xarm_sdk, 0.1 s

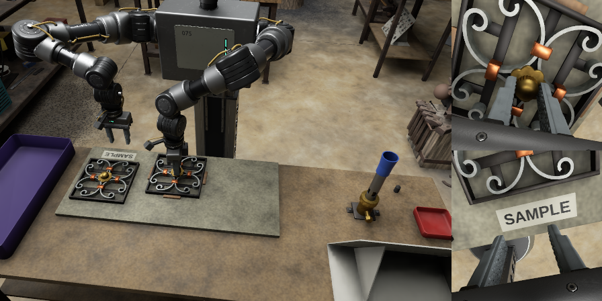R 377 -279 958, 0 0 -100, 6 -100 0, 51. L 447 -44 919, 0 0 -100, -98 -21 0, 27. Base. Camera 1251 243 1798, -72 -10 -68, -16 99 2
right.set_servo_cartesian([376.8, -279.5, 957.6, 179.8, -0.2, 3.4])
right.set_gripper_position(396)
left.set_servo_cartesian([447.4, -44.0, 919.3, 179.9, 0.0, -77.8])
left.set_gripper_position(208)
base.move(0.0, 0.0, 0.0)

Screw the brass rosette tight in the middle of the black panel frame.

right.set_servo_cartesian([377.1, -278.8, 957.4, 179.7, -0.2, 3.4])
left.set_servo_cartesian([447.1, -42.9, 918.2, 179.9, 0.0, -108.7])
left.set_gripper_position(125)
